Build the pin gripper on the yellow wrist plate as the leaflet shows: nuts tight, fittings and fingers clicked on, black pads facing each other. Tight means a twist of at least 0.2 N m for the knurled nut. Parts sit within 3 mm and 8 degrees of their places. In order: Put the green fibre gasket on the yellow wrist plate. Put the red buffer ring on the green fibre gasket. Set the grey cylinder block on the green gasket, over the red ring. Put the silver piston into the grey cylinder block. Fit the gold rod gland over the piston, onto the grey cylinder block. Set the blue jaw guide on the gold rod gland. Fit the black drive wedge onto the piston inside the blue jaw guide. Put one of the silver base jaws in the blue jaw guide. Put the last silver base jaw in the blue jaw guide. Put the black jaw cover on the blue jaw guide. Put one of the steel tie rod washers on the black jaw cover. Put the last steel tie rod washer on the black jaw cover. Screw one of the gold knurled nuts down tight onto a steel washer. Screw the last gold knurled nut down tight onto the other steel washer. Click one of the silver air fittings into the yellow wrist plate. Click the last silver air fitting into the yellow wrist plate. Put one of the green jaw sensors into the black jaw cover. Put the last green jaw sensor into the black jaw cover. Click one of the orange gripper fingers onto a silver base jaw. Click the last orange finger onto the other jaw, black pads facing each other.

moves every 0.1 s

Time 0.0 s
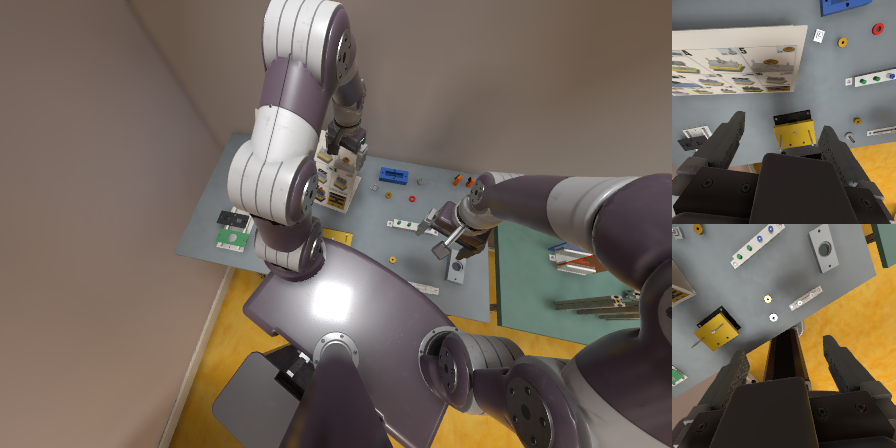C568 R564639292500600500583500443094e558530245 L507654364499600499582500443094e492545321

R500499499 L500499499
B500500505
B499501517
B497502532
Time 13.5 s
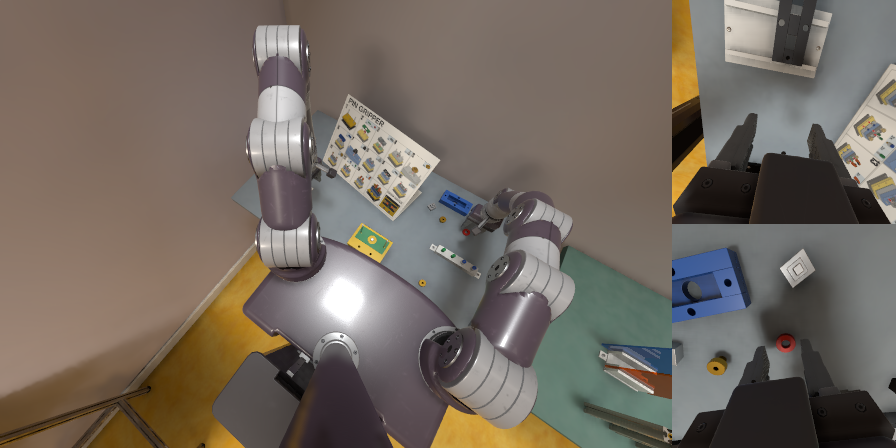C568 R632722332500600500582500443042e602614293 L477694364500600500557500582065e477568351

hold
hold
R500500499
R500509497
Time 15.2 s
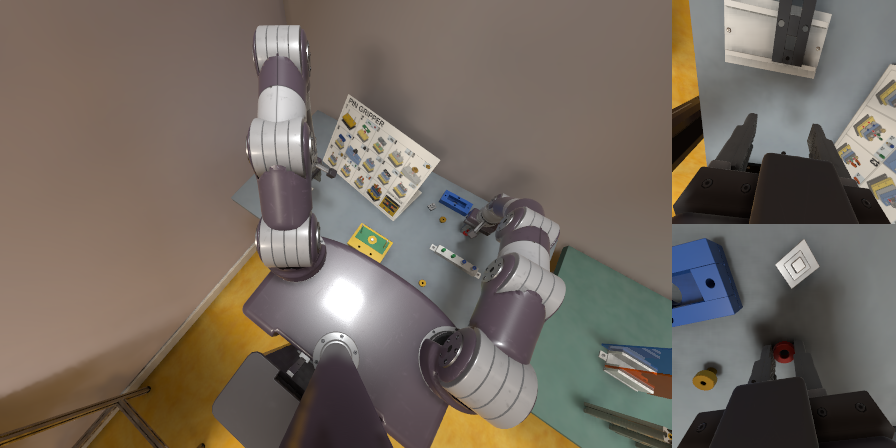C568 R632729331500600500582500442026e602621292 L477694364500600500557500582065e478568351

R482477496
R464475494
R447477492
R438477491
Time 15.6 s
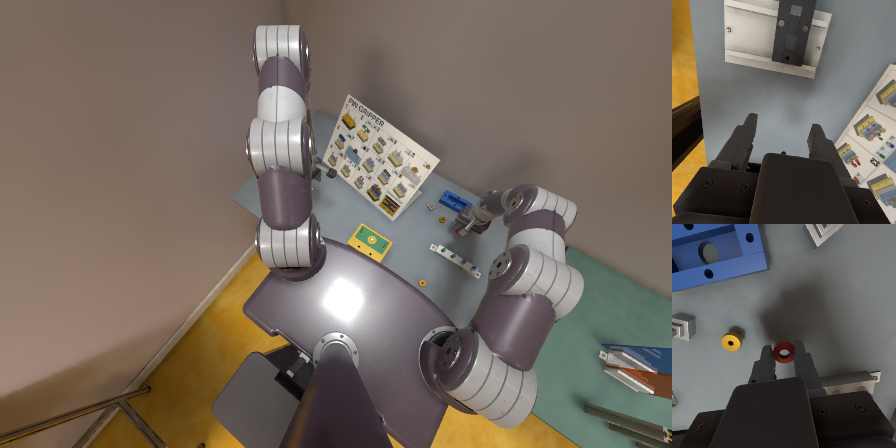C568 R617719329501600501581500442026e595603296 L477694364500600500557500582065e477568351

R435477490
R435477490
R435477490
R435477490
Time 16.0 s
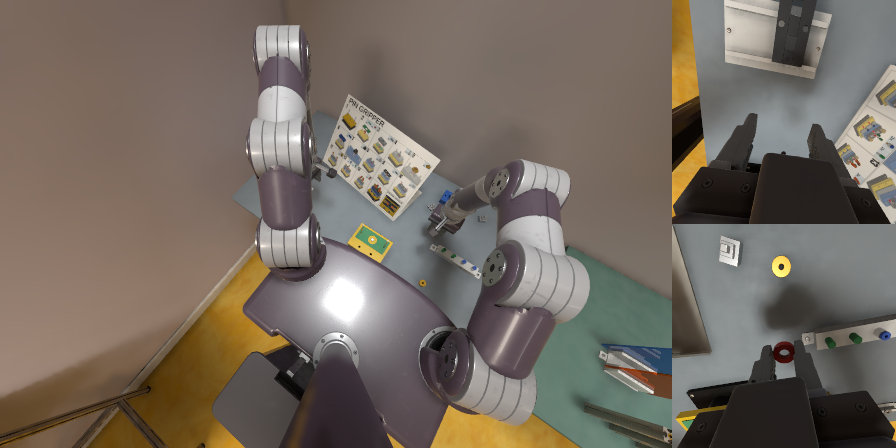C568 R589709326501600501581499442026e579587299 L477694364500600500557500582065e478568351

R434477489
R434477489
R435478490
R438479490
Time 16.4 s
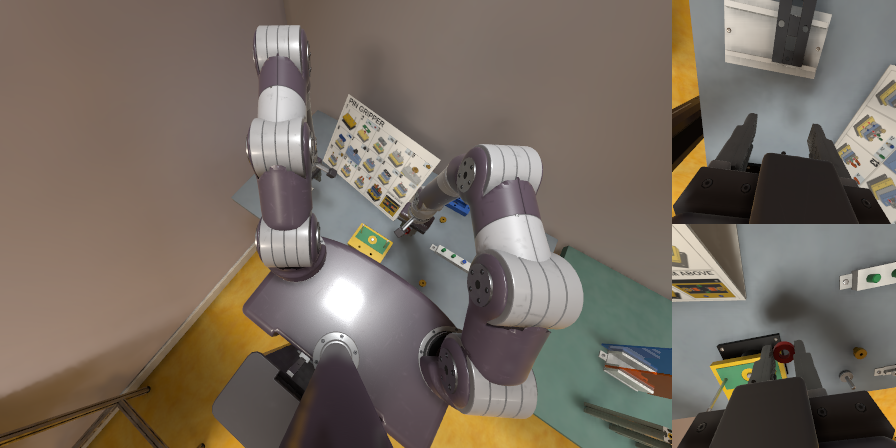C568 R561699323501600501581499442026e558575297 L477694364500600500557500582065e478568351

R443481491
R456488492
R469499494
R477517496
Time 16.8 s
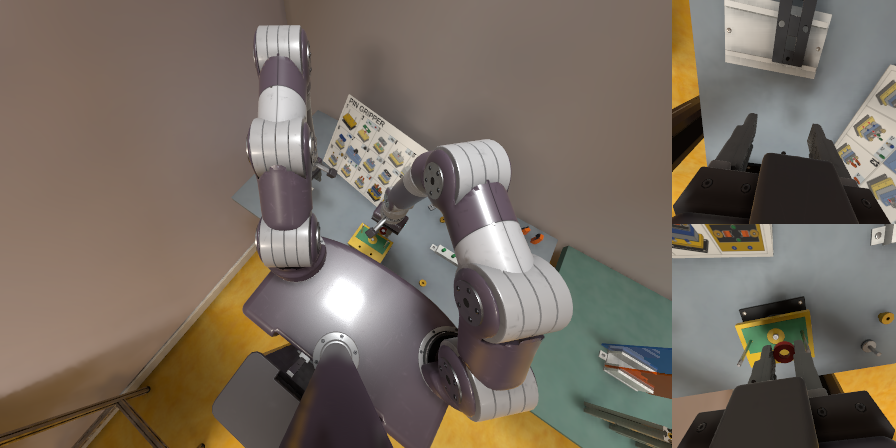C568 R541694320501600500582499442026e545571294 L478694364500600500557500582065e479568351

R482533497
R485537497
R488532497
R494518498
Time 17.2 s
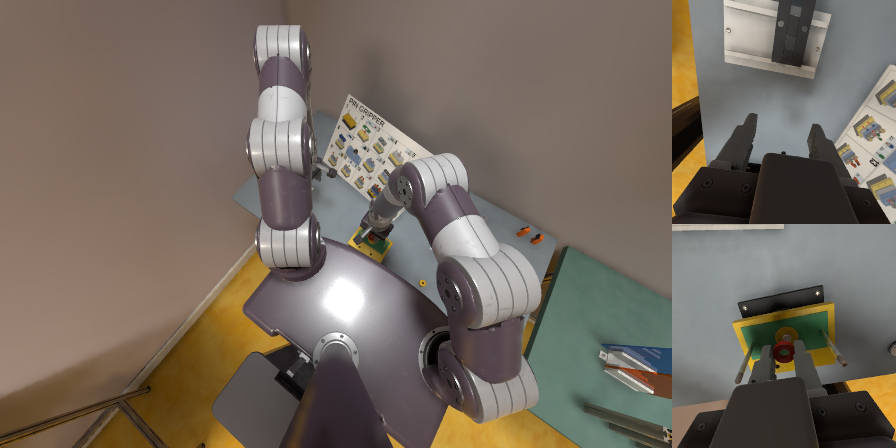C568 R534709319501600499581499442026e539585298 L477694364500600500557500582065e478568351

R498505498
hold
hold
hold
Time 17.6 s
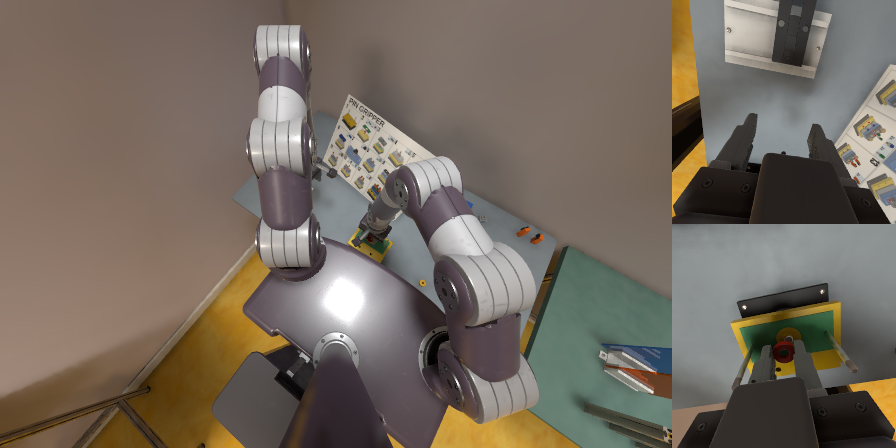C568 R534710319500600500582500442026e538586298 L477694364500600500557500582065e478568351

hold
R505502500
R510505501500499500500
R507503500
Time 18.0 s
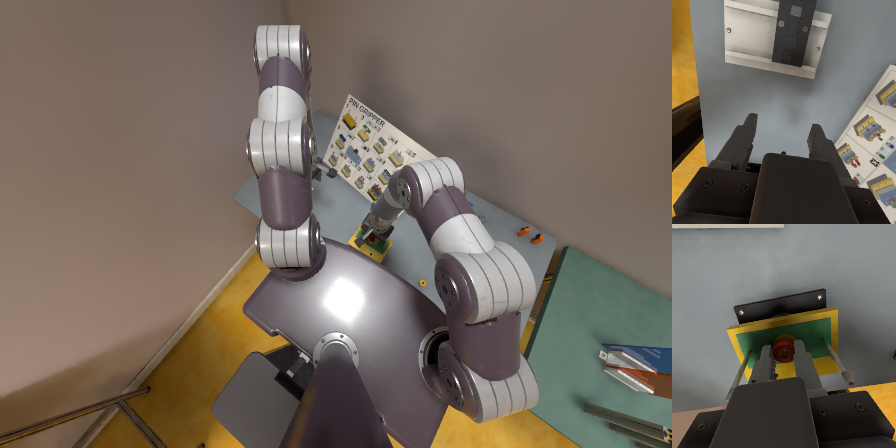C568 R536712320500600500582500443026e540587299 L477694364500600500557500582065e478568351

R503501499
R500502499
R500504499
R500505498
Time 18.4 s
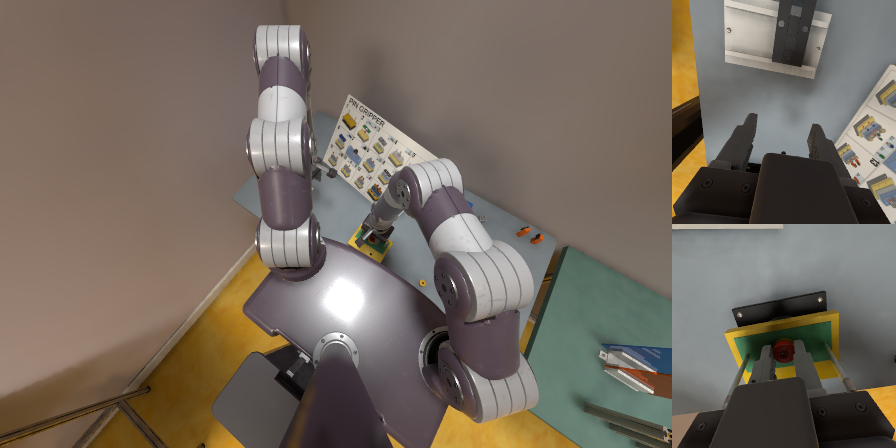C568 R536714320500600500582500443026e540588299 L477694364500600500557500582065e478568351

R500506498
hold
hold
hold
hold
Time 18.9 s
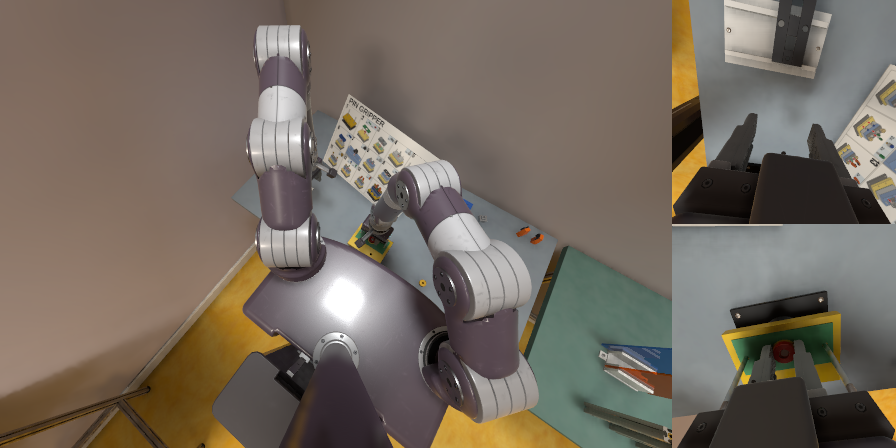C568 R536715320500600500582500443026e540590300 L477694364500600500557500582065e478568351

R500500499500500500510
hold
hold
hold
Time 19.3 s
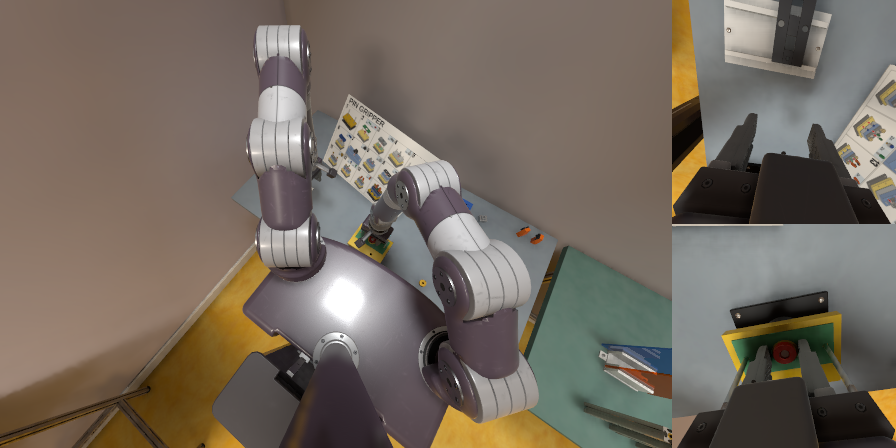C568 R536715320500600500582500443036e540590299 L477694364500600500557500582065e478568351

R501496499
R501482499
R500467498
R500458498
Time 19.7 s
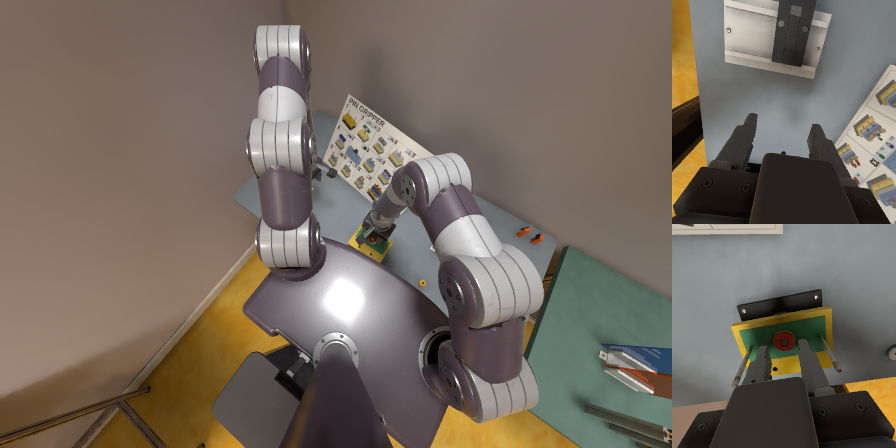C568 R536705320500600500582500443036e540583298 L477694364500600500557500582065e478568351

R502455497500500500534
R508463493
R516475487
R532489477499501500500
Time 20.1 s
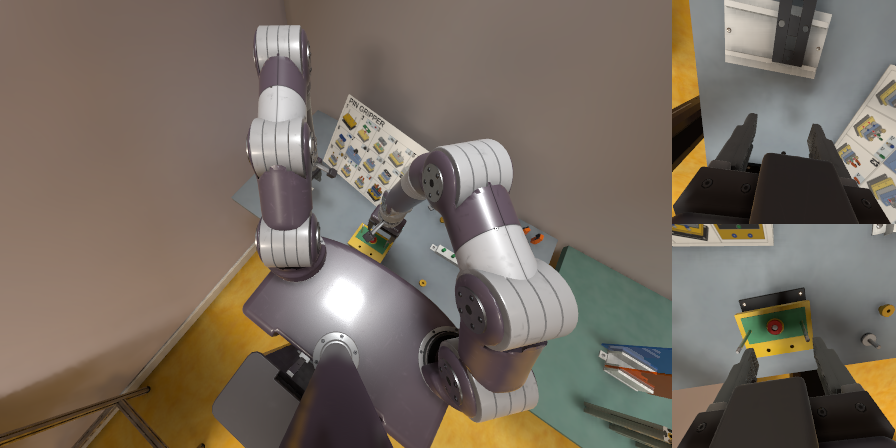C568 R542691316500600500582500443070e544569292 L478694364500600500557500582065e479568351

R546501468500502500500
R553508463500502500500
R557512460500502499500
R558514459500502499500e547511487 Le500500501
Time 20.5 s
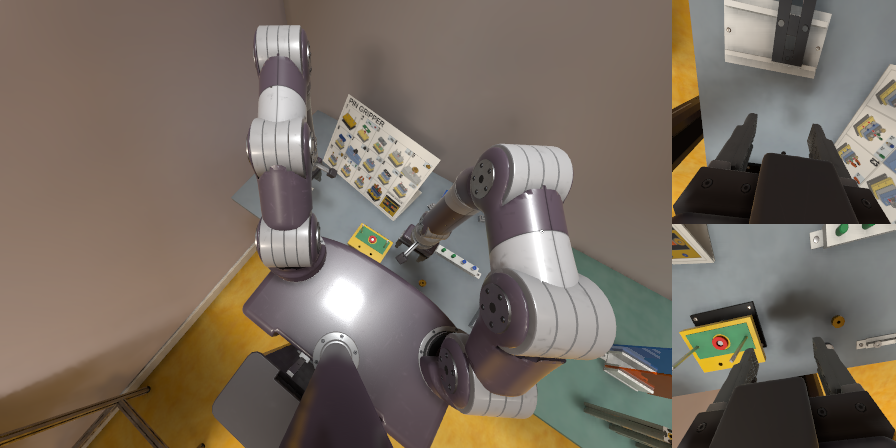C568 R565695300500600501580500440070e560568290 L477694364500600500557500582065e478568351

R557516458499502500500
R557516460499502500500
R558516461500502499500
R558516461500502498500
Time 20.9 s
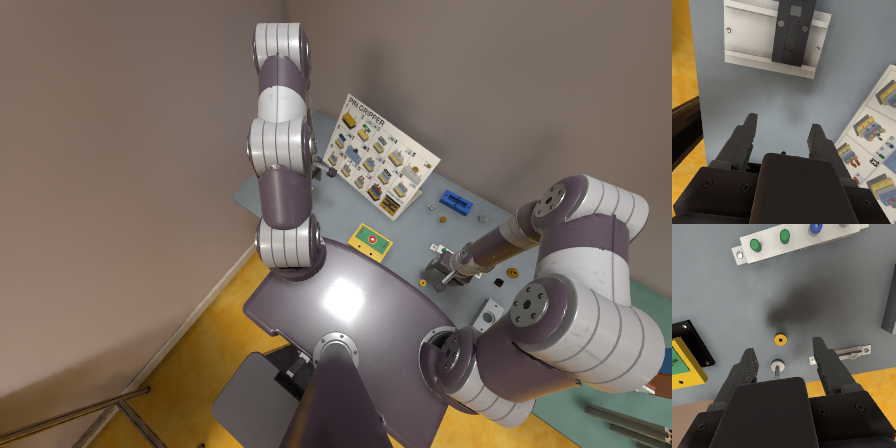C568 R590703282499600500578501438070e585574281 L477693364500600500557500582065e478567351

R558516461500502498500
R557516460499502499500
R556517459499502499500
R556517461500502498500e536519459 Le500500501
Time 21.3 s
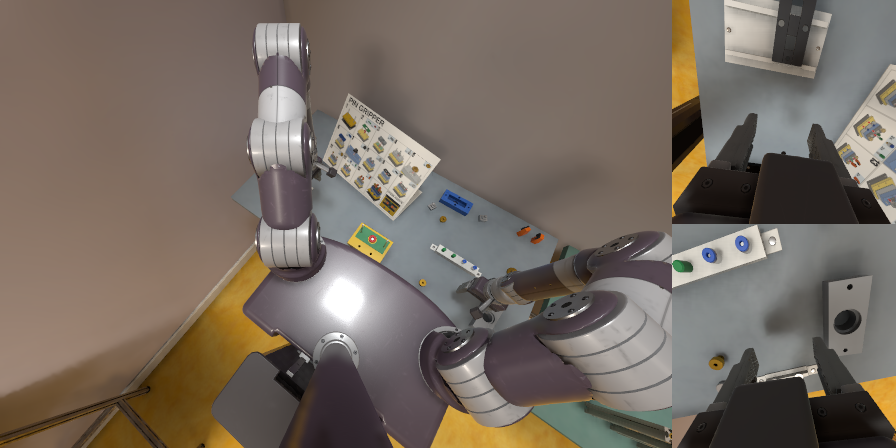C568 R615710264499600500577500436070e607582264 L477693364500600500557500582065e478567351

R553516462e537518463
R544513468500502499500e538514473 Le500500501
R534509476e526511479
R521504488e511506488 Le500500500
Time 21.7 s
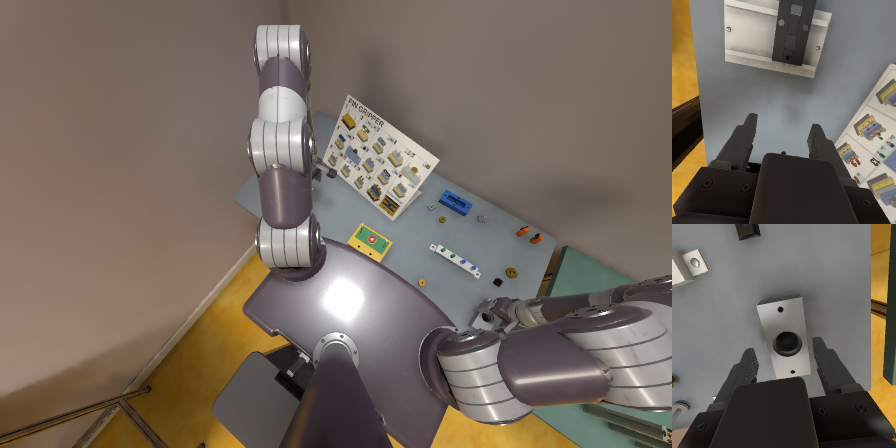C568 R631717252499600500575500434070e622589252 L477695364500600500557500582065e477569352

Re502502496
R502498500
hold
hold
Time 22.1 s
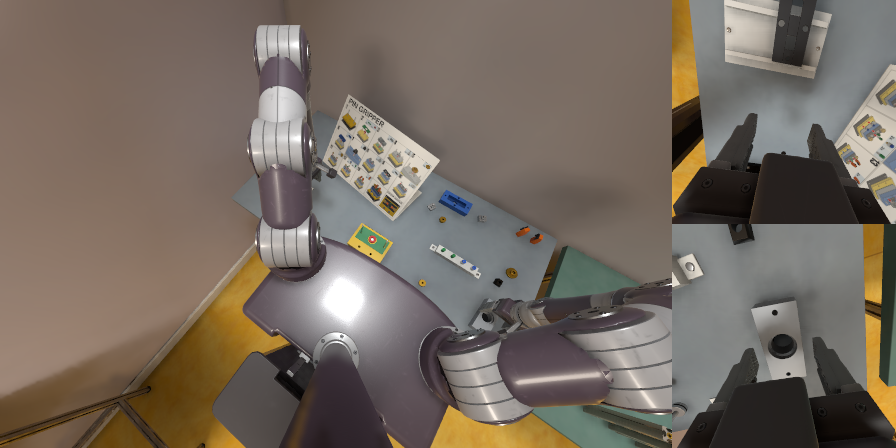C568 R632717252500600500575500434070e623590250 L477694364500600500557500582065e478568352

hold
hold
Re502500501
R500499500e504500502 Le500500499
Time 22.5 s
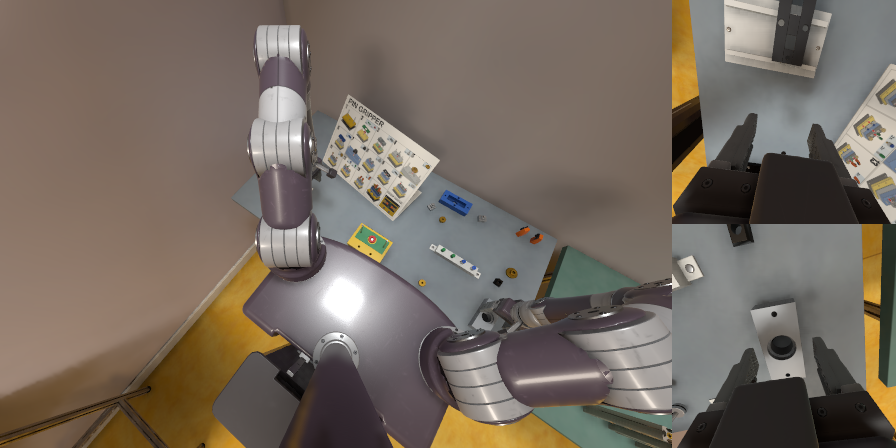C568 R632717252500600500575500434070e622590250 L477694364500600500557500582065e477568352

Re504500502
hold
R500500499
hold
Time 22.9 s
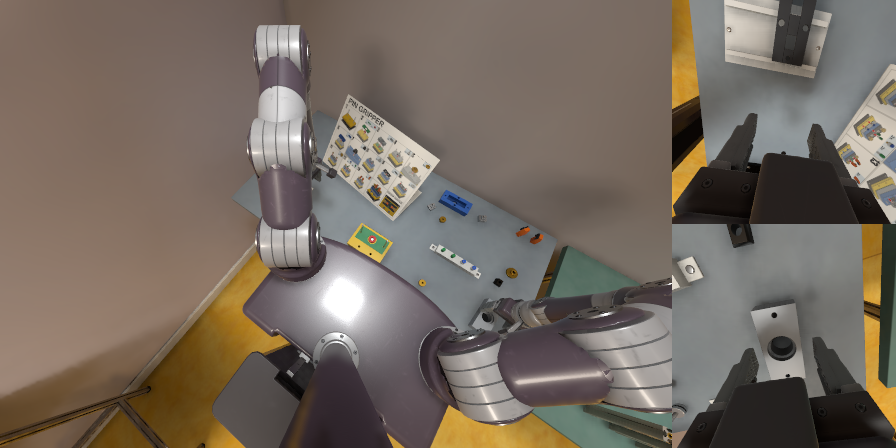C568 R633717252500600500575500434070e623589250 L477694364500600500557500582065e477568352

R498503499
R495510498
R495515497
R497517498
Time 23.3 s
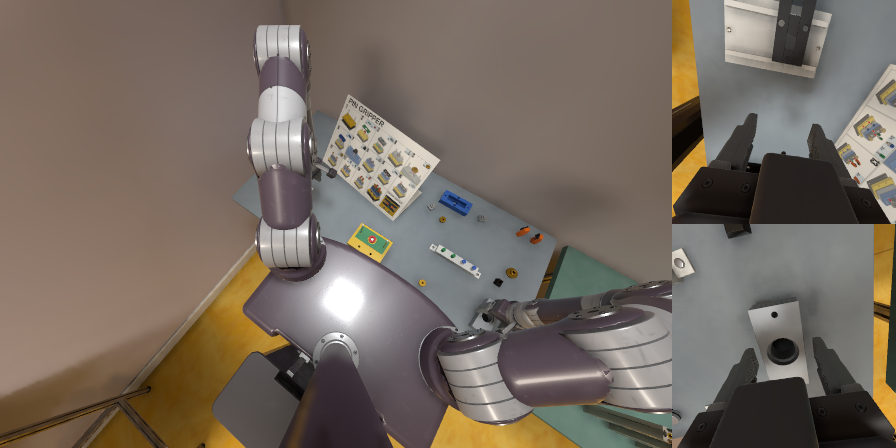C568 R631722252500600500575500434070e622594250 L477694364500600500557500582065e478568352

R499515499
R500510499
R499505499
hold
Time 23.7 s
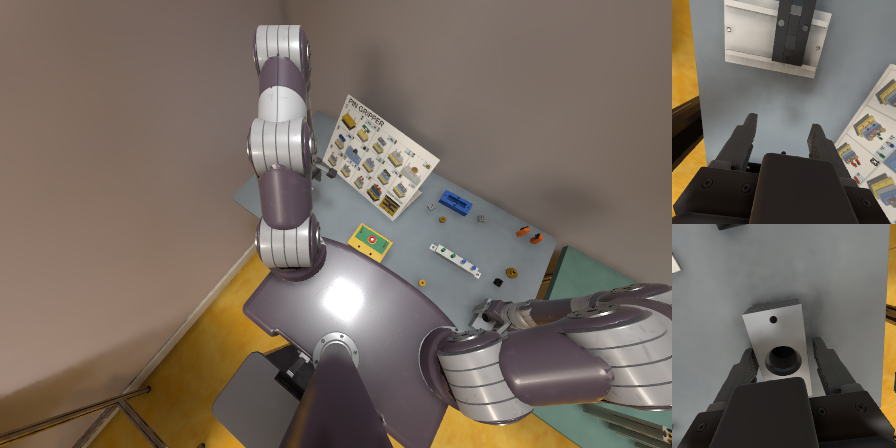C568 R631726252500600500575500434070e621599250 L477694364500600500557500582065e477568352

R500499500
hold
R499500499500500500460
R499500499500500500460
R500499499500500500460
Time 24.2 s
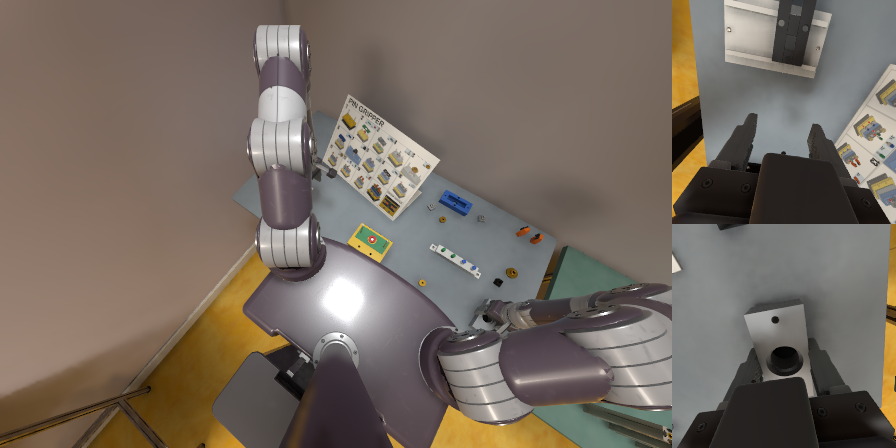C568 R631726252500600500575500434056e621599250 L477694364500600500557500582065e477568352

R501499499500500500490
R501499500500500500490
R500499500500500500490
hold
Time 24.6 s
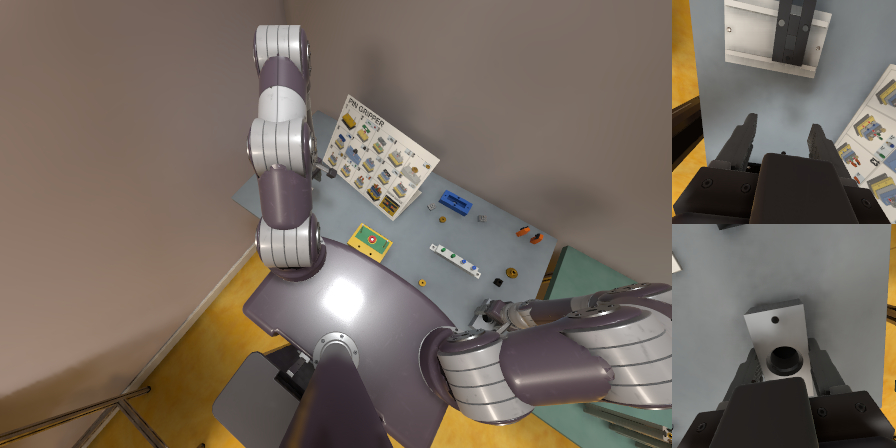C568 R631726252500600500575500434056e622599250 L477694364500600500557500582065e477568352

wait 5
R500499499
hold
hold
R493488503500503500500
R484478509500507500500
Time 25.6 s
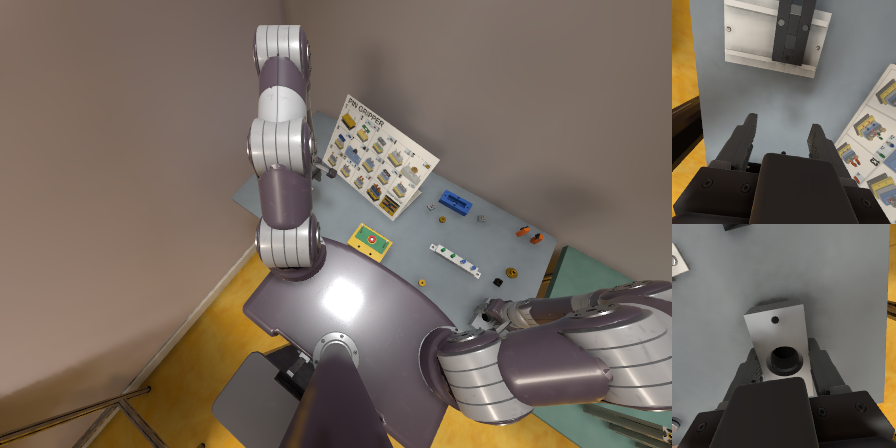C568 R628723253500600500573500432056e620597251 L477694364500600500557500582065e477568352

R469475519500514499500e468477515 Le500500501
R454474528500520500500e454478521
R446474532500522500500e450478523
R443476533500523500500e449478523
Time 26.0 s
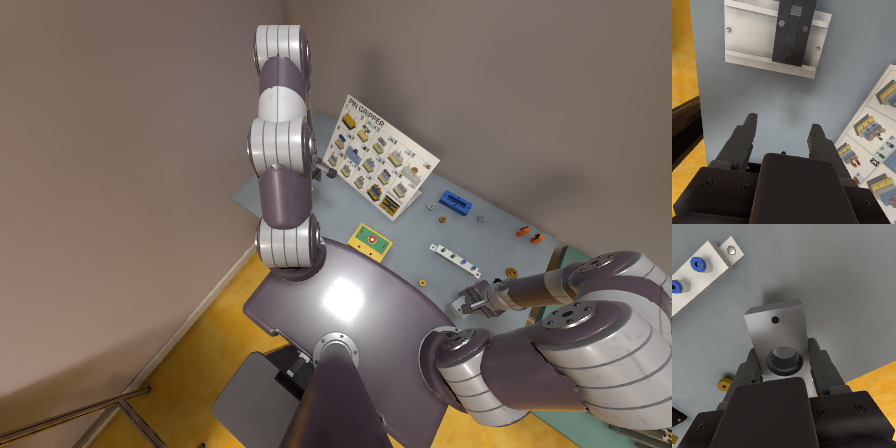C568 R609713266501600500549500413056e602587258 L477695364500600500557500582065e478568352

R445477533500524501500e449480522 Le500500500
R446476534500524501500e449480519 Le500500499
R446475534500524501500e448481515 Le500500498
R445475534500524500500e452480516 Le500500498
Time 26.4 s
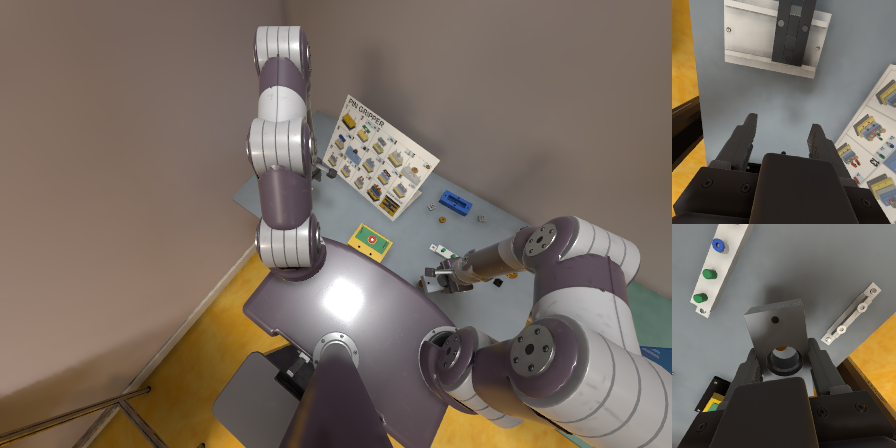C568 R586703281501600499513499401056e580578267 L477695364500600500557500582065e478568351

R444476533500523501500
R444476534501524501500
R444477534501524501500
R444479534501524502500
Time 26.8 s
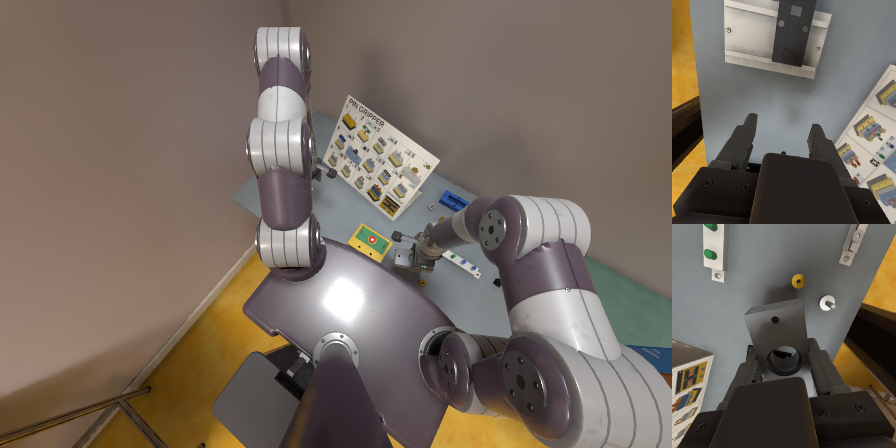C568 R562693297502600499477500403056e561570273 L477695364500600500557500582065e478569351

R444486534501525502500e467498508
R445492534501524502500e469507509 Le500500499
R454497528501520501500
R467498520501515501500
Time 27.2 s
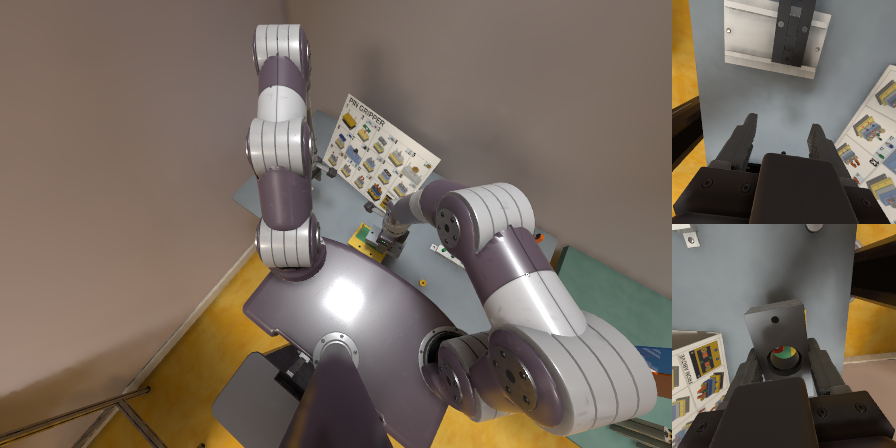C568 R541690310501600499446500416056e548571276 L477694364500600500557500582065e478568350

R482499510
R495498502501502501500
hold
hold
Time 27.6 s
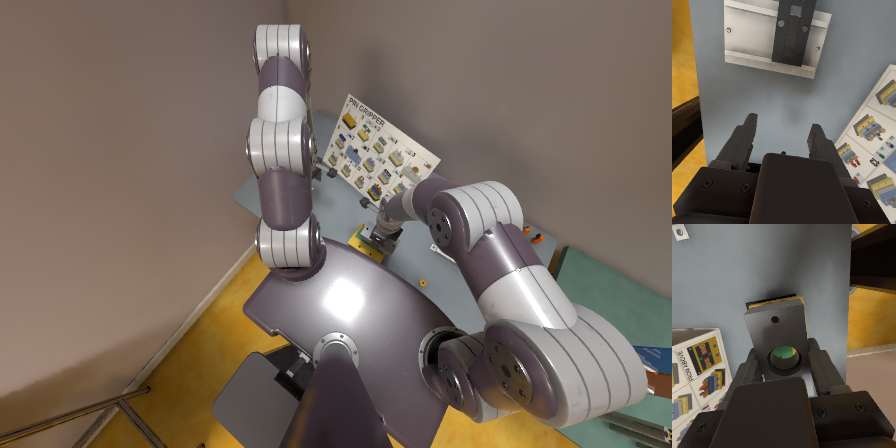C568 R538690312500600500443500418056e545572278 L477694364500600500557500582065e478568351

hold
hold
R498499507
R496500515
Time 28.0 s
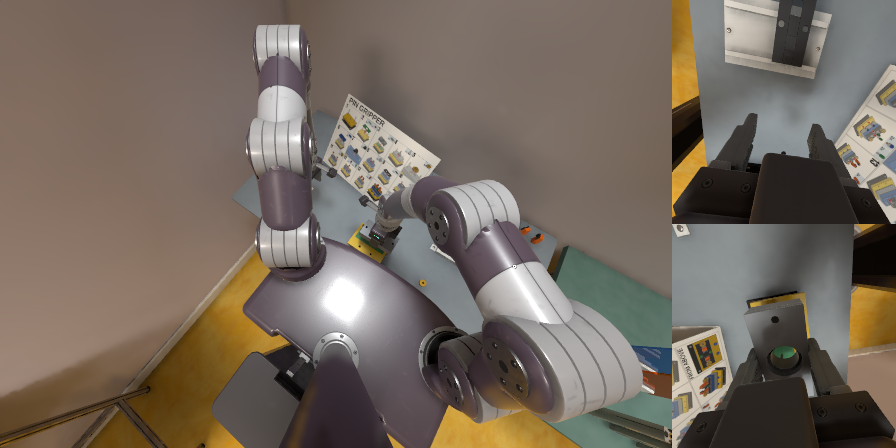C568 R537691315500600500443500418056e545572279 L477694364500600500557500582065e478568351

R496501517
R497500514
R498499507
R499498501
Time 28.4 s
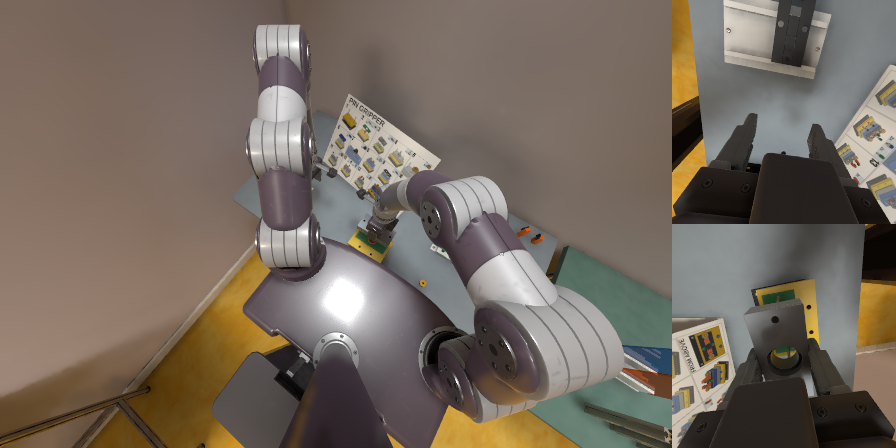C568 R536692320500600500443500418056e544575282 L477694364500600500557500582065e478568350

R500501499
R501504498
R501505499
R500505499
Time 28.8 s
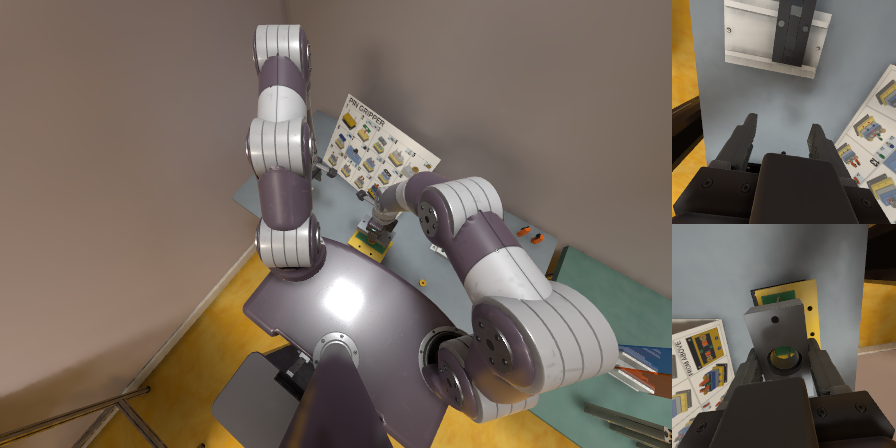C568 R536694320500600500443500418056e544577283 L477694364500600500557500582065e478568351

R500502499
R500499499
hold
hold
R500508499
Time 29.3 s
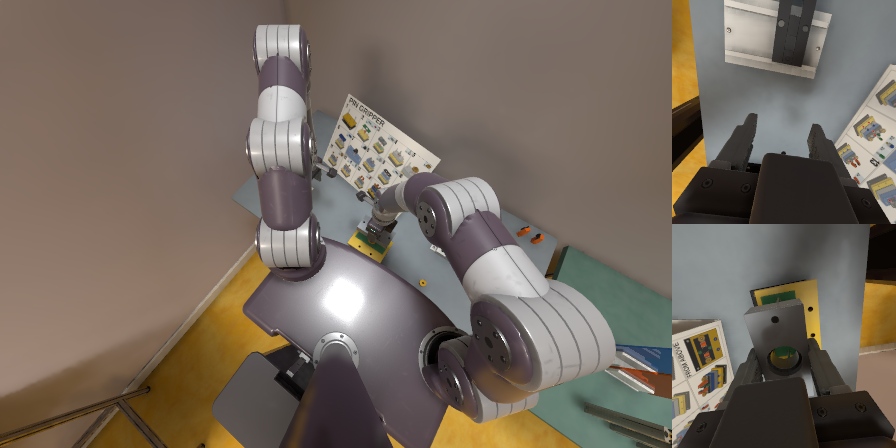C568 R536696320500600500443500418056e544578283 L477694364500600500557500582065e478568351

R500518499
R500522500
R500522500
R500520500
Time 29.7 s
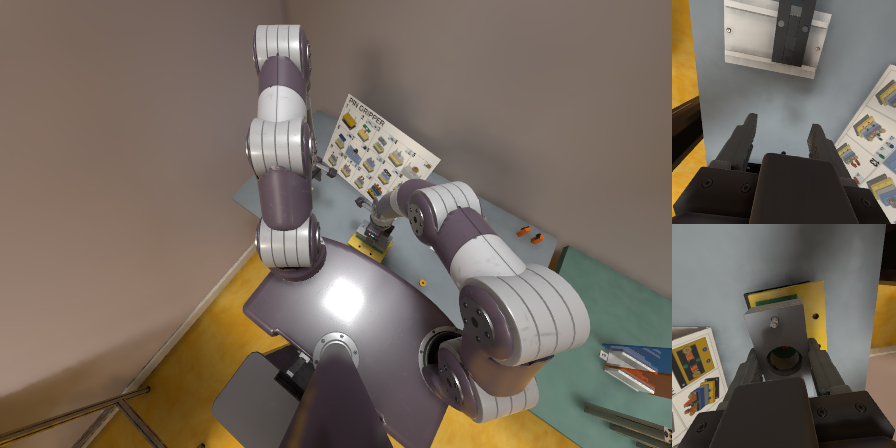C568 R536707320500600500443500418056e543586287 L477694364500600500557500582065e478568351

R500518500
R500512500
R500506500
hold
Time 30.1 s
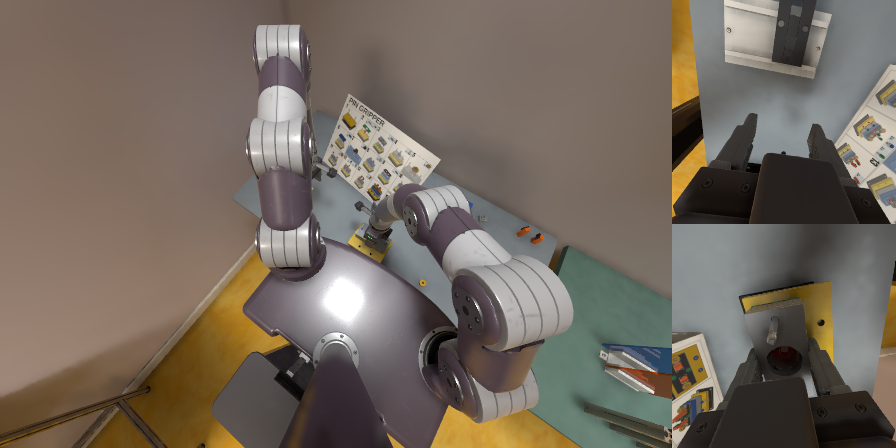C568 R536712320500600500443500418056e543592289 L477694364500600500557500582065e478568351

hold
R500499500500500500510
R500499500500500500509
hold
